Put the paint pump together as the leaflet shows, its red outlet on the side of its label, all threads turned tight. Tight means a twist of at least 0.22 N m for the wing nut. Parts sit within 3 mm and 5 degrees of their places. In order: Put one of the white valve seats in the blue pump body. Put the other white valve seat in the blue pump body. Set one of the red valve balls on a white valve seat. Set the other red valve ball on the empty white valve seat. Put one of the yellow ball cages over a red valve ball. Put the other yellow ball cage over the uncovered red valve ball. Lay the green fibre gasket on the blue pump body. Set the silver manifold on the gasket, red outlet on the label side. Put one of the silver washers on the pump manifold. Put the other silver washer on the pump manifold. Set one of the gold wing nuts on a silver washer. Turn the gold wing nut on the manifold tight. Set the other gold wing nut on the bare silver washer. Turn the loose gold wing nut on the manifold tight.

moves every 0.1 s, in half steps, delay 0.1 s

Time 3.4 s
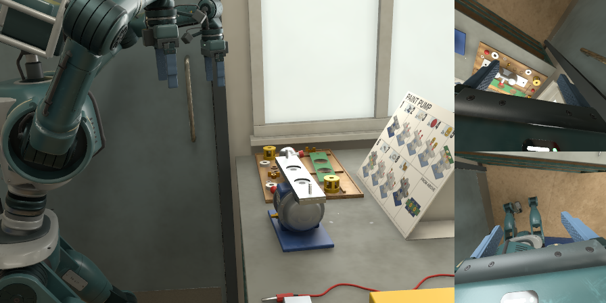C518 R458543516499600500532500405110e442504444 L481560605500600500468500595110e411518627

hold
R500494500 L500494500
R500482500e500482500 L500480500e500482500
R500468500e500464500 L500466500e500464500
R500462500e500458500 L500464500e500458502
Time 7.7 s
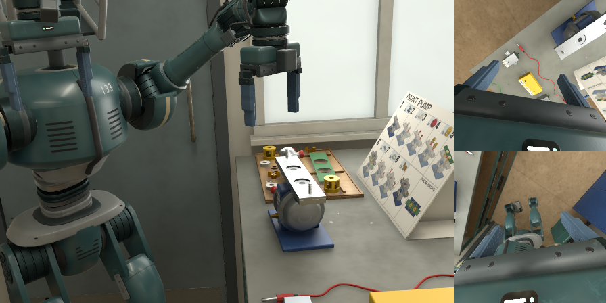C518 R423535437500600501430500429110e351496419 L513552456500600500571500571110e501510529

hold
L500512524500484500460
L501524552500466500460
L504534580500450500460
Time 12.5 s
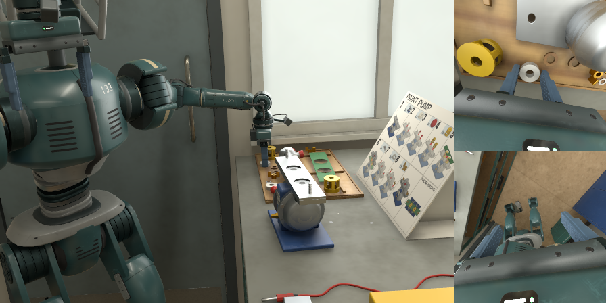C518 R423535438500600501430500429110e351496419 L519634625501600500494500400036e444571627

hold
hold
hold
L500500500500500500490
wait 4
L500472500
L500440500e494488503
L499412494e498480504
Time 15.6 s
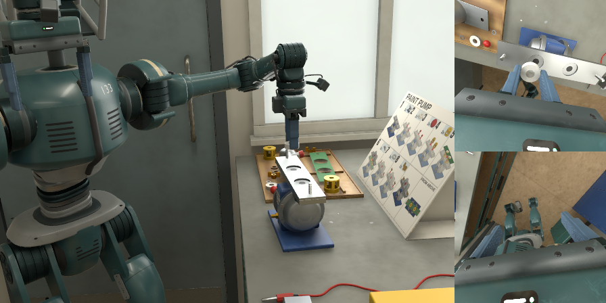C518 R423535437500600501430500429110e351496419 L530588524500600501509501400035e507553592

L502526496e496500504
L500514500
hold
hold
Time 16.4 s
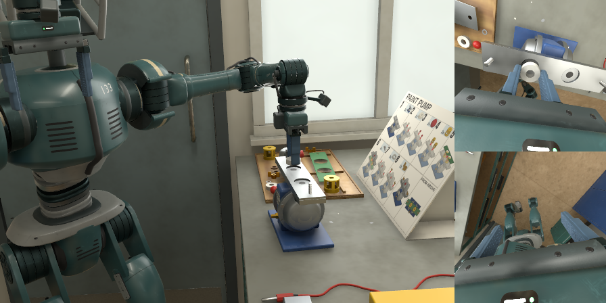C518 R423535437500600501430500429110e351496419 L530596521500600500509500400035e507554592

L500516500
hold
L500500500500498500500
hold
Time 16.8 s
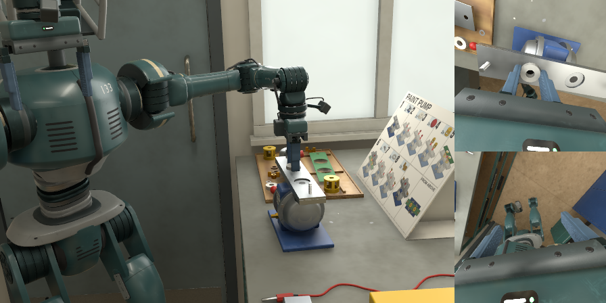C518 R423535438500600501430500429110e351496419 L530601522500600500509500400035e507554593

hold
L500500500500500500510
hold
hold
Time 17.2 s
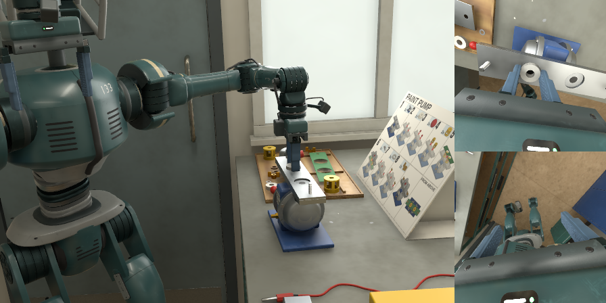C518 R423535438500600501430500429110e351496419 L530600522500600500509500400040e507554593

hold
L500496500
L500474502
L499452508500502500505
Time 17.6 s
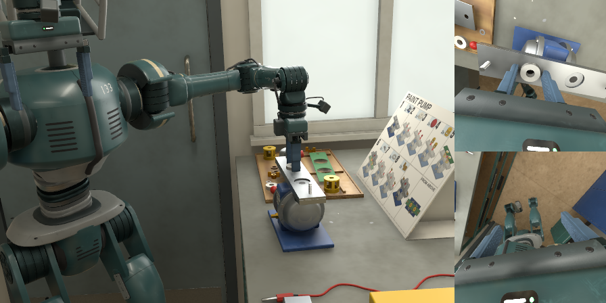C518 R423535437500600501430500429110e351496419 L530600522500600500509500400045e507554593

L492444537500514500500
L485450572500528500500
L482476598500536500500
L479504611500540500500
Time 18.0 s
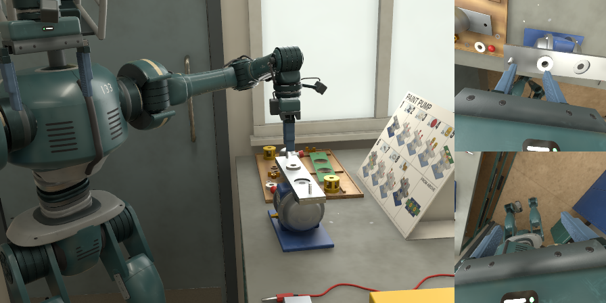C518 R423535437500600501430500429110e351496419 L528589532501600500495500400050e503553598

L477518615500542500500
L477520613500544500500e407506576
L479530611500546502500e404510566
L480546602500546500500e405508554
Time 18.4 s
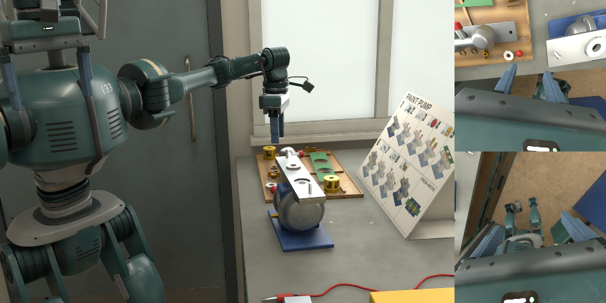C518 R423535438500600501430500429110e351496419 L524592554501600500468500405050e484553616

Re500500500 L484570584502534500500e417504538
L488590561502518500500e440500524
L493604535500508500500e469498513
L497606514e494500503
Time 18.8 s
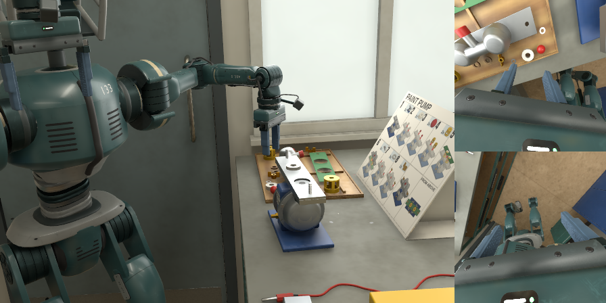C518 R423535438500600501430500429110e351497419 L520609573500600500446500416050e466554625

L500590504e508500499
L500566500e514500497
L500534500e510498497
L500510500e502500500
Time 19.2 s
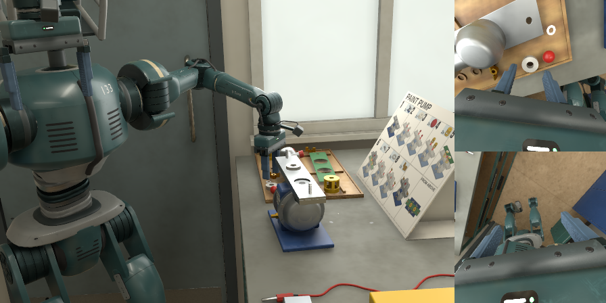C518 R423534438500600501430500429110e351496419 L520627574500600500445500416050e466554625

Le500502500
hold
hold
hold
L500516500
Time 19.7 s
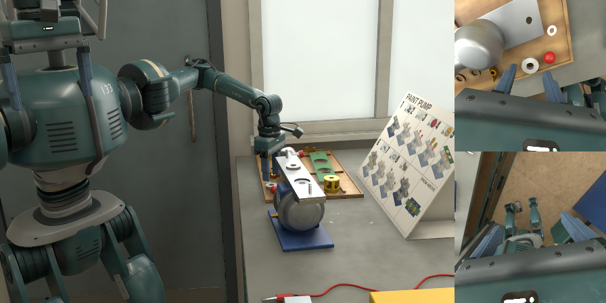C518 R423535437500600501430500429110e351496419 L520627574500600500445500416050e467554625

L500532500
L500534500
L500528500
L500516500
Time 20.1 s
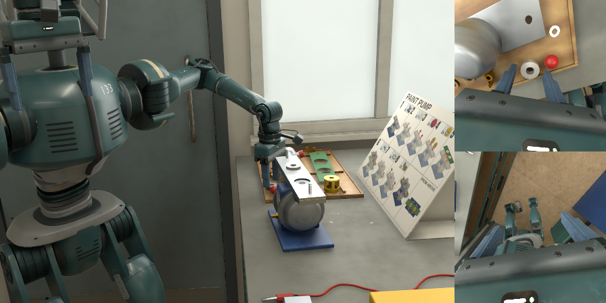C518 R423535438500600501430500429110e351496419 L520633574500600500445500416050e468554624

hold
L500500500
L500500500500500500477
hold
hold
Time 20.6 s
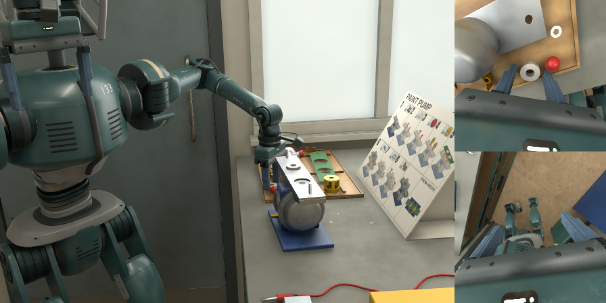C518 R423535438500600501430500429110e351496419 L520634574500600500445500416046e469554624

hold
hold
hold
hold
L500500500500500500490
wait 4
L500472500
L500442500e482504506
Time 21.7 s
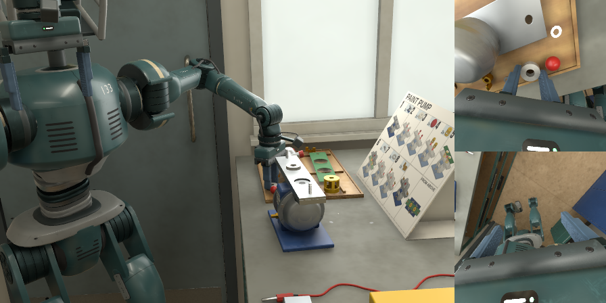C518 R423535438500600501430500429110e351496419 L520634574500600500445500416035e469554624

L498414500e479506508
L500396500e484504506
L500384498e496500502
L501382490e512500497
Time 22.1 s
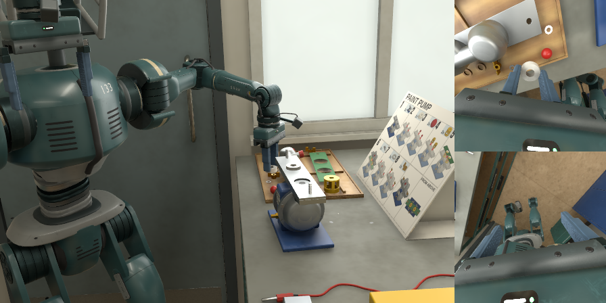C518 R423535438500600501430500429110e351496419 L520617574501600500445500416035e465555625

L505390465500494502500e543500486
Re500498502 L510402441500486502500e568486473
L515430412502478500500e588476457
L517458392500470500500e601488444
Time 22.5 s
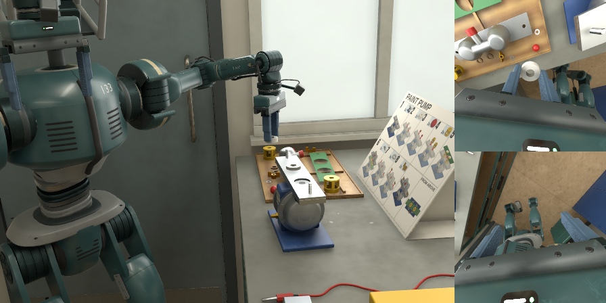C518 R423535438500600501430500429110e351496419 L521593568500600500449500414035e472554623

L520480381500466500500
L522488379500468500500
L520492377500470500500
L518492380498468500500
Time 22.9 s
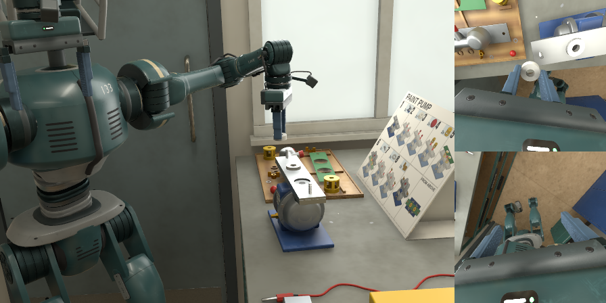C518 R423535438500600501430500429110e351496419 L525587543500600501470501404035e494552608

L518494382498468500500e570500398
L520492381500470500500e562496393
L520492383500470498500e552494392
L517498390500472498500e538494400
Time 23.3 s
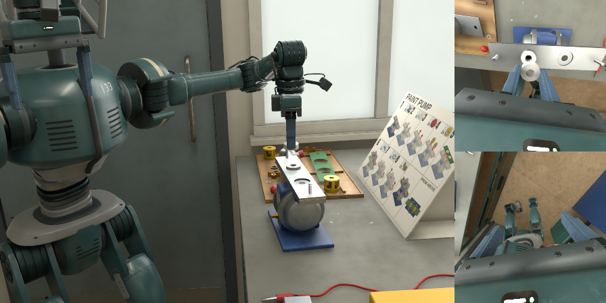C518 R423534438500600501430500429110e351495419 L529585517499600501493501400035e511553586

L512518422500480498500e523500429
L508536457498488498500e511512465
L504538483e503514492
L500526496
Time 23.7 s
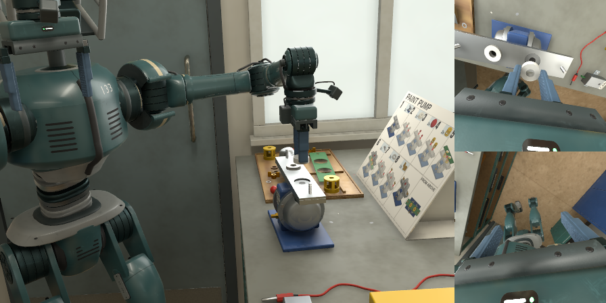C518 R423535437500600501430500429110e351496419 L532589500500600501509501400035e517553570

L500514502
hold
L500500500
hold
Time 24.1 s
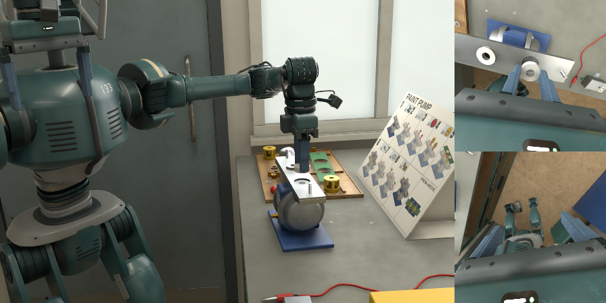C518 R423535438500600501430500429110e351496419 L532592499501600500509500400035e517554571

L500502500
L500512500500500502500
L500524500
L500526500
L498524500
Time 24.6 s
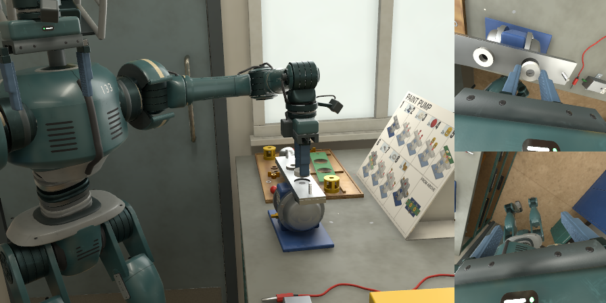C518 R423535438500600501430500429110e351496419 L532596499500600500509500400035e516555571

L498520500
L500520500
hold
L500508500
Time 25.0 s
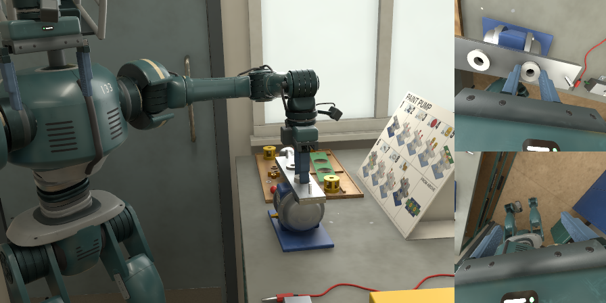C518 R423534438500600501430500429110e351496419 L532599499500600500509500400035e516557572

hold
hold
L500504500502500500511
hold
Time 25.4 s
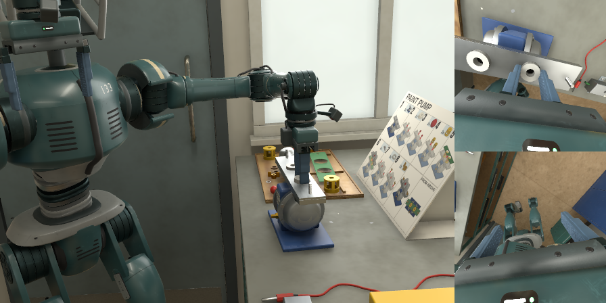C518 R423535438500600501430500429110e351496419 L532600499500600500509500400035e516557572

hold
hold
L500484500
L500458500
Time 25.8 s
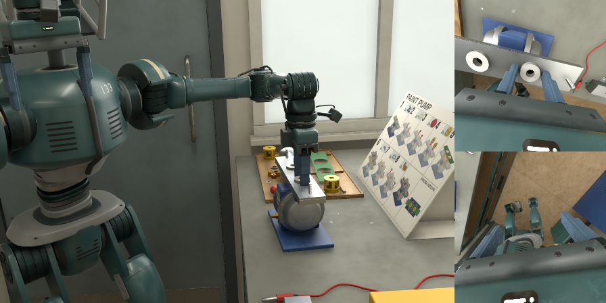C518 R423535438500600501430500429110e351496419 L532600499500600501509501400046e516557571

L501434514498504500494
L504420540500508500500
L507434570500520500500
L508470598500534502500
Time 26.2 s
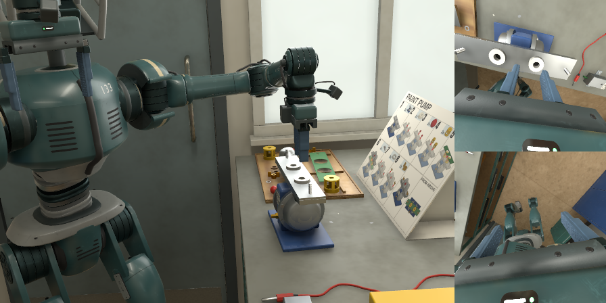C518 R423535437500600501430500429110e351496419 L533586505500600501505500400040e516553573

L512506615500542502500
L512524619500542500500
L512530617500540500500
L512530615500538500500
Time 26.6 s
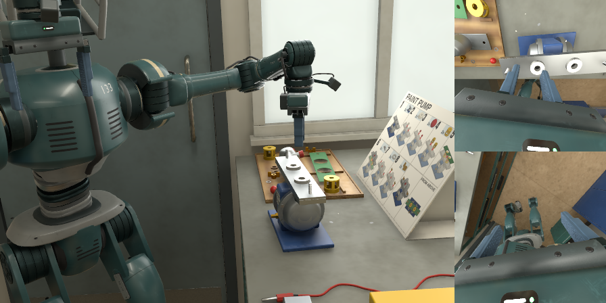C518 R423535438500600501430500429110e351496419 L535587529500600500475500403040e507553592

L510532616500538500500
L510532616502540500500
L512532615502540500500e432498561
L512532617500540500500e433500551
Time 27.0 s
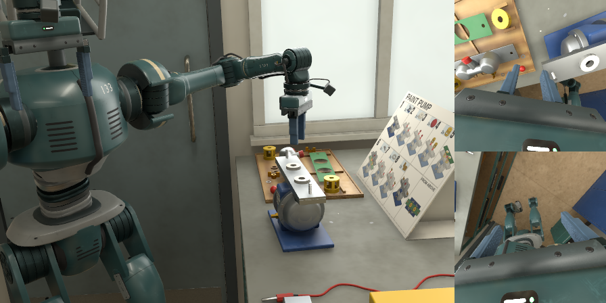C518 R423535438500600501430500429110e351496419 L537594554500600501448500414040e492552610

L512530617500540500500e434498545
L512530615500538500500e439494536
L512532615500538500500e445494530
L510532618500540500500e454498523
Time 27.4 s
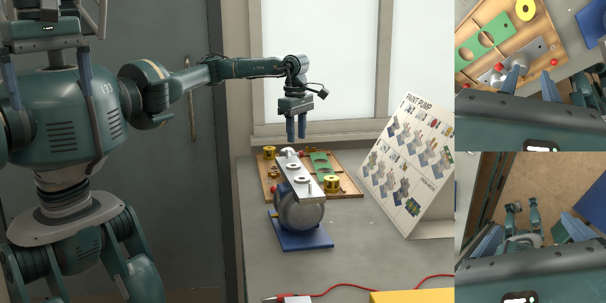C518 R423535438500600501430500429110e351496419 L540601580500600500426500432040e478551620

L512530615500540498500e460500518
L512530615502540498500e469502513
L512532617502540500500
L512532615500540500500
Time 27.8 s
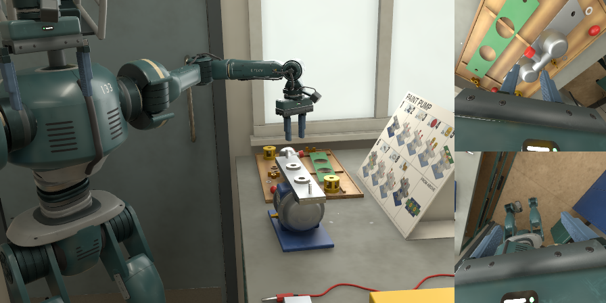C518 R423534438500600501430500429110e351496419 L542607605500600500410500457040e469551624

L510532616500540500500
L510532616502540500500e508510497
L509536612502534500500e520518494
L507542606500522498500
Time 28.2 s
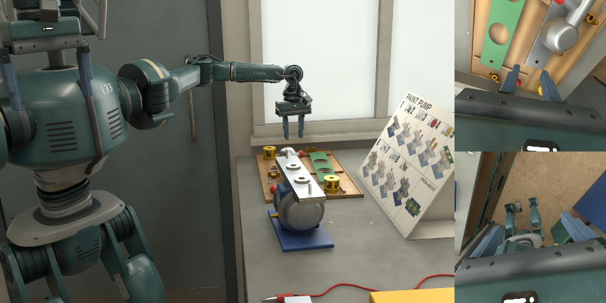C518 R423535437500600501430500429110e351496419 L544615631500600500401500484040e469552624

L503542592500512498500
L503538572502506500500
L502526544
L502510518
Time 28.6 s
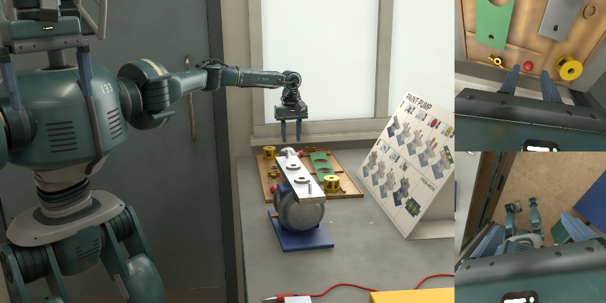C518 R423535438500600501430500429110e351496419 L544623649500600500400500492040e475556621

hold
hold
hold
L502526498
